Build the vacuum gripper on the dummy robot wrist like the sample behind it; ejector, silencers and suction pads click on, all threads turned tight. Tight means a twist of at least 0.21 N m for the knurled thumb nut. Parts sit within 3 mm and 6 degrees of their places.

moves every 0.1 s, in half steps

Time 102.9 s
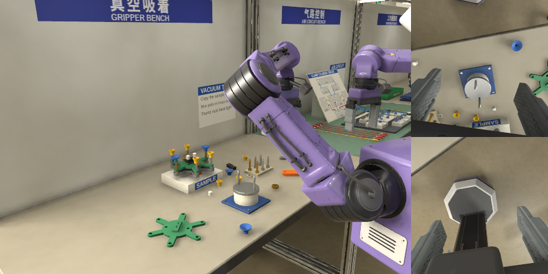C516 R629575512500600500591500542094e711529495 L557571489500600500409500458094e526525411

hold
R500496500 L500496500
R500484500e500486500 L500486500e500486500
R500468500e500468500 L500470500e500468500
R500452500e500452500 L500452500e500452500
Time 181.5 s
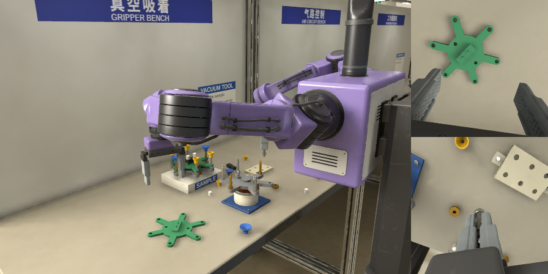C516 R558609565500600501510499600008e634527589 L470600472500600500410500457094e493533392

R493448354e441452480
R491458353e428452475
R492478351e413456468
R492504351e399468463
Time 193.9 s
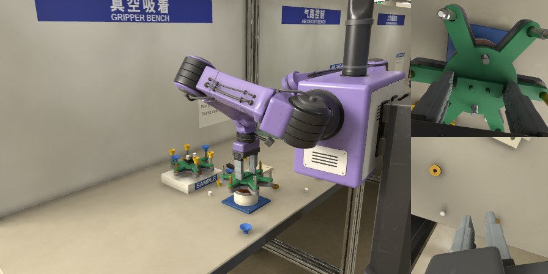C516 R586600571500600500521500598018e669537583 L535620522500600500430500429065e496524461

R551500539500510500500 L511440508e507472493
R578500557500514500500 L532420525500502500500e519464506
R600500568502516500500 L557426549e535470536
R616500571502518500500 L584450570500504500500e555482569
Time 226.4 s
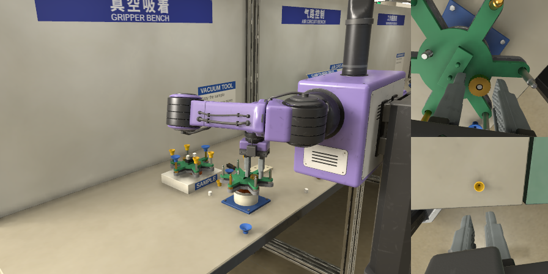C516 R663600615500600500560500580018e701571545 L542618516500600500594500465036e489545453

L500500500500376500500
L500500500500360500500e503466505
L500498500500354500500
L500500500500352500500e507460507
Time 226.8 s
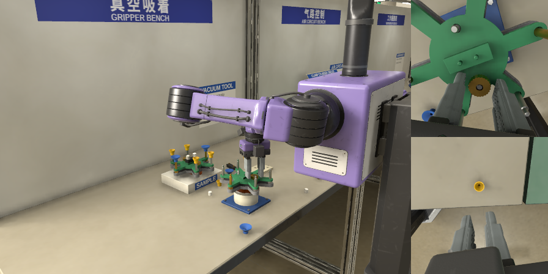C516 R663600615500600500560500580018e701571545 L542618516500600500594500534036e489539455

L500500500500352500500
L500500500500352500500e511460508
L498500500500352500500
L500500498500352500500e514458509
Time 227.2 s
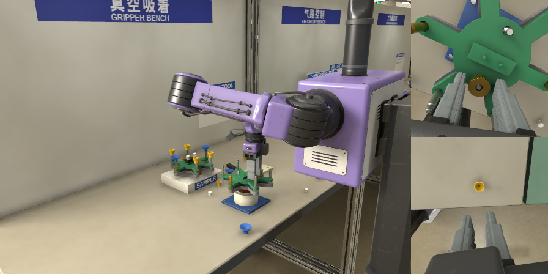C516 R663600615500600500560500580018e701571545 L542618516500600500540500592036e491533456

L500498498500352500500
L500498498500352500500e520454512
L500500500500354500500
L500500500500354500500e522454513
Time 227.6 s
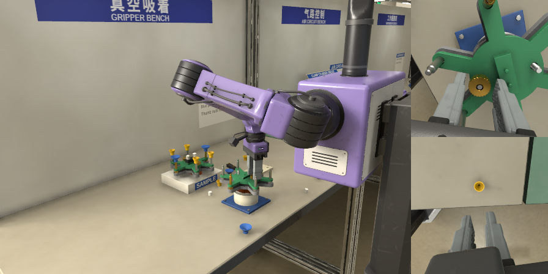C516 R663600615500600500560500580018e701571545 L542618516500600500461500592036e494525458

L500500500500352500500
L498500500500352498500e528454512
L498500500500352498500
L498498500500360500500e532454513
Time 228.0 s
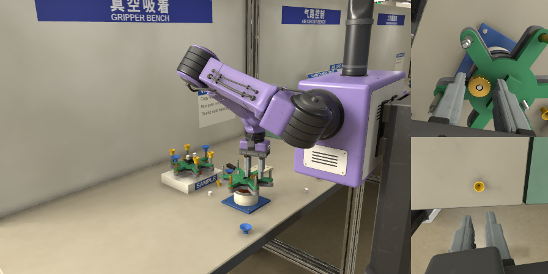C516 R663600615500600500560500580018e701571545 L542618516500600500410500544036e499517460

L500498500500398500500
L500498500500442500500
L500500500
L500500500500494500483
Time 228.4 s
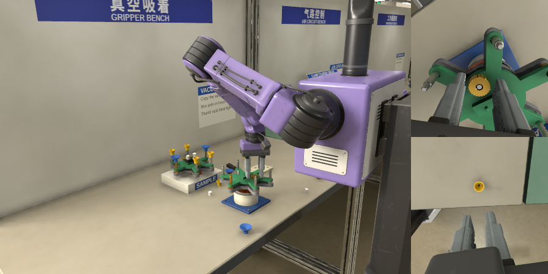C516 R663600615500600500560500580018e701571545 L542618516500600500400500491036e502513462

hold
L500500500500500500500
hold
hold
L500500500500500500491
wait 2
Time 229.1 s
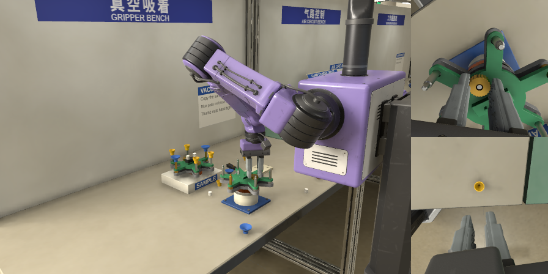C516 R663600615500600500560500580018e701571545 L542618516500600500400500491027e502513462

L500500500500532500500
L500500500500564500500
L500500500500590500500e474534488
L500500500500598500500
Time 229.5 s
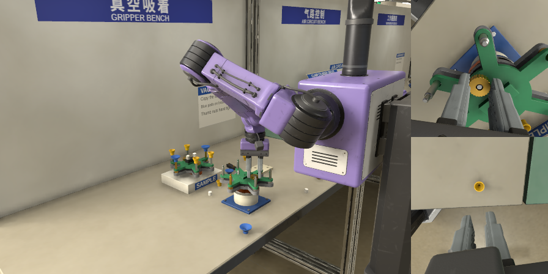C516 R663600615500600500560500580018e701571545 L542618516500600500403500523027e500515461

L500500500500602500500
L500500500500602500500e476538489
L500500500500594500500
L500500500500586500500
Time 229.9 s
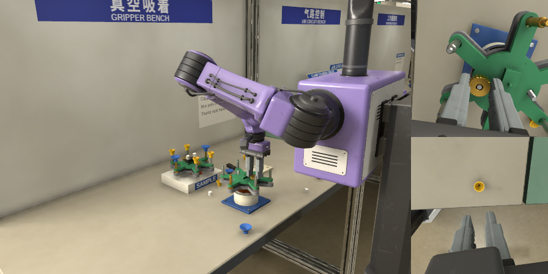C516 R663600615500600500560500580018e701571545 L542618516500600500429500570027e496521459

L500500500500578500500e484528490
L500500500500576500500
L500500500500574500500
L500500500500574500500e486526491
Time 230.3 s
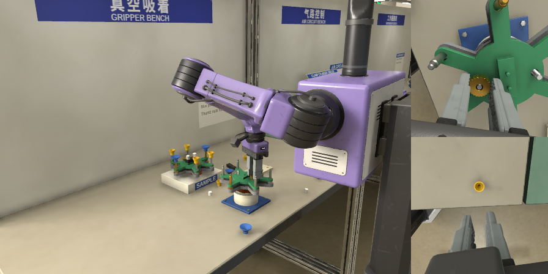C516 R663600615500600500560500580018e701571545 L542618516500600500463500593027e494525458

L500500500500574500500
L500500500500574500500
L500500500500574500500
L500500500500574500500e489524492
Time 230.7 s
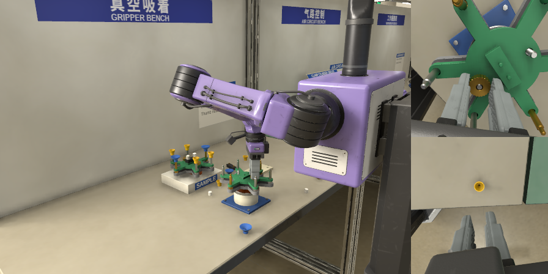C516 R663600615500600500560500580018e701571545 L542618516500600500503500600027e493529457

L500500500500574500500
L500500500500574500500
L500500500500574500500e489526492
L500500500500574500500
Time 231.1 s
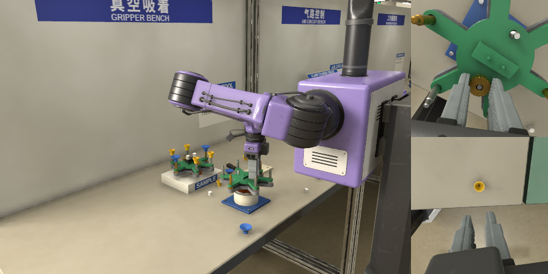C516 R663600615500600500560500580018e701571545 L542618516500600500543500590027e491532456

L500500500500574500500
L500500500500574500500
L500500500500574500500e495522495
L500500500500574500500
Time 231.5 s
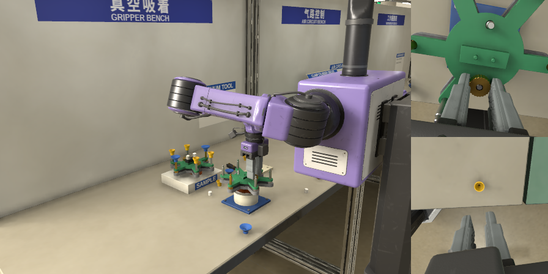C516 R663600615500600500560500580018e701571545 L542618516500600500575500566026e490536456

L500500500500574500500
L500500500500574500500e495526495
L500500500500574500504
L500500500500574500500
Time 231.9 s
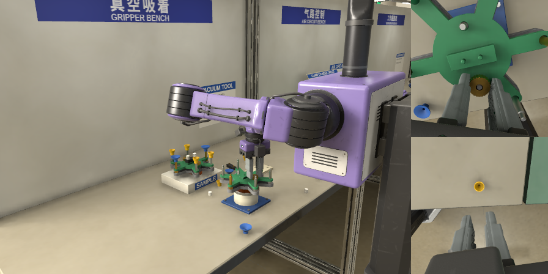C516 R663600615500600500560500580018e701571545 L542618516500600500595500532026e490539455

L500500500500486500500e500494500
hold
hold
hold
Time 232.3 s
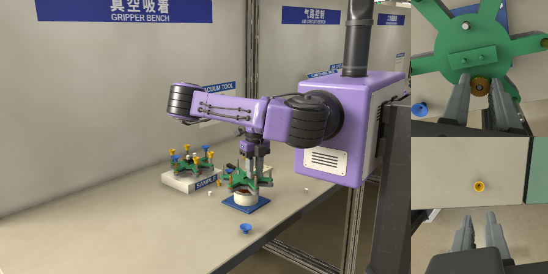C516 R663600615500600500560500580018e701571545 L542618516500600500591500541025e490539455

hold
L500500500500514500500
L500500500500528500500
L500500500500528500500
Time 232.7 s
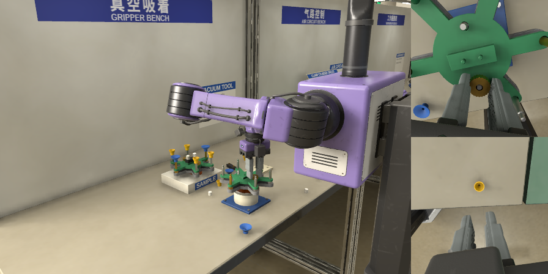C516 R663600615500600500560500580018e701571545 L542618516500600500593500537026e490539455

L500500500500520500500
hold
hold
hold
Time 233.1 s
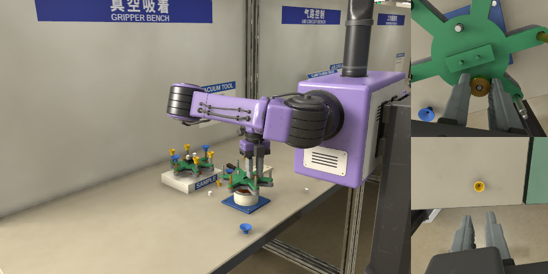C516 R663600615500600500560500580018e701571545 L542618516500600500595500530026e490539455

L500500498500502500511
hold
L500500498500502500500
hold
R498502498500498500524 L500496500
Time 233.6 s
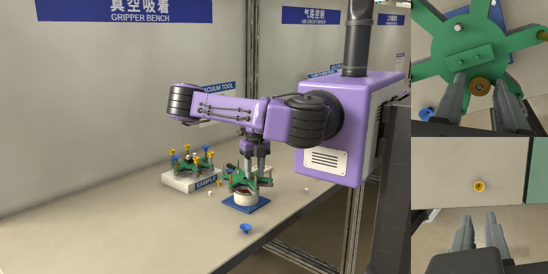C516 R663600615500600500560500580018e701571545 L542618516500600500596500529037e490539455

R486510487500490500500 L498478500
R471522472500476500500 L493458494500498500500
R449538451500460500500 L472444476500488500500e488466457
R432550433500446500500e501524467 L450442455500474500500e481468423
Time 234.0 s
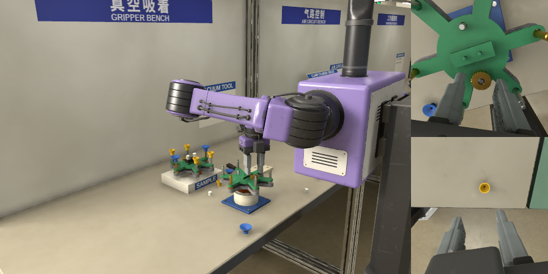C516 R659603612500600500551500586042e701573543 L541613515500600500595500530037e489536453

R420558420500438500500 L427450436500462500500e474474397
R414562413500432500500e503516468 L413462425500456500500
R412564410500430502500 L406474419500454500500
R412566412500430502500e501512478 L405480417498452500500
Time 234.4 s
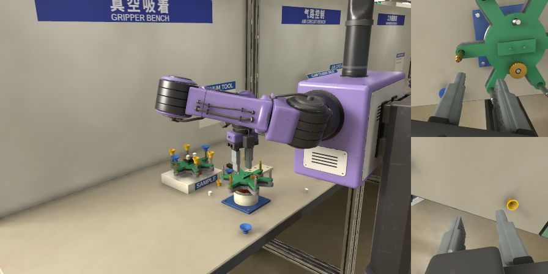C516 R648611601500600501523499597042e701577538 L530607506500600501588500547037e485533435

R412566412500430502500e499508487 L405484417498452500500
R411566414500430500500e502496502 L405486417498452500500
R412566412500428500500e501490516 L405486417498452500500
R412566412500430500500e494494527 L405486415498452500500
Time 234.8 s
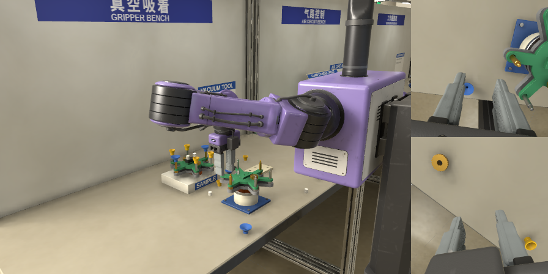C516 R632623585500600501479499598042e701577537 L513604492500600501571500571037e486533413

R417568418498432502500e489502532 L405486415498452500500
R426568425498436502500e483510535 L405486417500452500500
R444566444500446502500e482514529 L407488417498452500500
R465558464500458502500e486514518 L410488422498454502500
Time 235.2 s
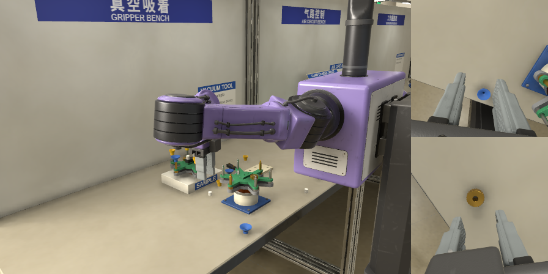C516 R620634573500600500446500584042e698578543 L498601478500600501550499587037e491537395

R481540482500474502500e493510507 L422490431498460502500
Re496506501 L438492446498470502500
L462496466498480500500
R500502500500498500500
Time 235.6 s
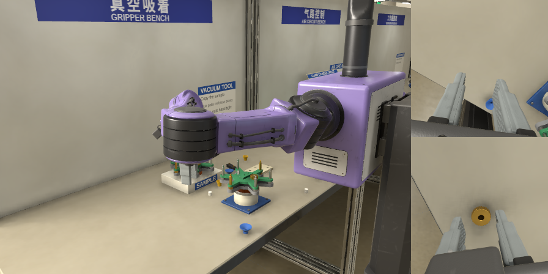C516 R618639571500600500437500577042e697579544 L488600469500600500533500594037e496541385

hold
hold
L498500500
hold
R500506500
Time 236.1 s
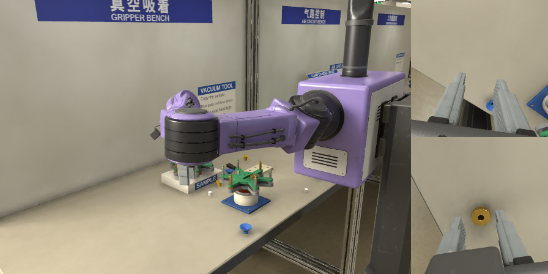C516 R618639571500600500436500577042e697579544 L487600468500600500531500595037e496541385

R500518502
R499524504
R500526502
R500518502e497510495
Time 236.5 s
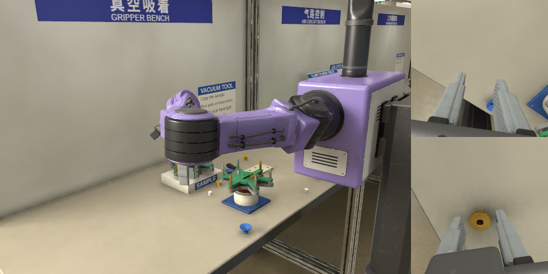C516 R618643571500600500436500577042e697579544 L487600468500600500531500595037e496541385

hold
R500504500
hold
R500502500500500500460
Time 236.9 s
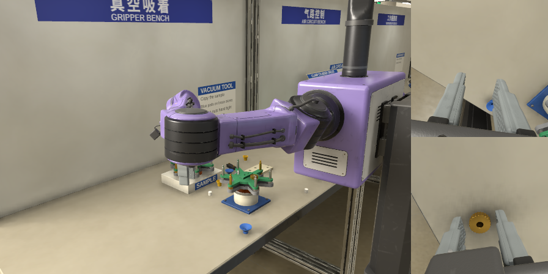C516 R618644571500600500436500577042e697580544 L487600468500600500531500595037e496541385

R500500500500500500460
R500500500500500500470
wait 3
Re502488509
Re505466527
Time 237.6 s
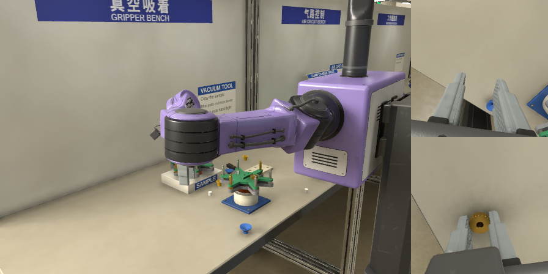C516 R618644571500600500436500577026e697580544 L487600468500600500531500595037e496541385

Re507446544
Re505434554
R500496500e502436551
R498476500e501450535
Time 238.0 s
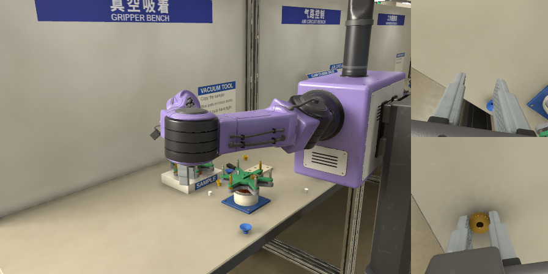C516 R618644571500600500436500577026e697571551 L487600468500600500531500595037e496541385

R490452500500496500500e499466524
R464436497500476500500e482470547
R436432495500450500500
R410438490500426500500
